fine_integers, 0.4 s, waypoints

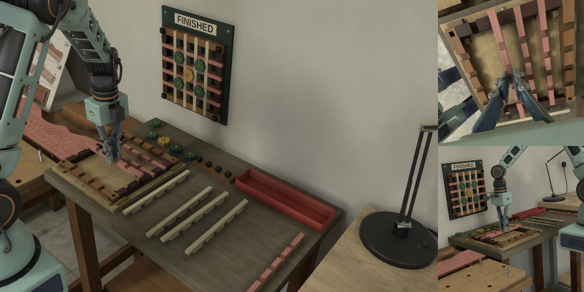R 429 161 59, 0 -1 -100, 100 -1 0, 11. Base. Camera -151 -636 725, 67 50 -55, 62 -78 5
42919,16143,5887,22282,22066,-36,1087,0,0,0

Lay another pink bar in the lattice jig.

42943,16042,5017,22282,22066,-41,610,16,22,0
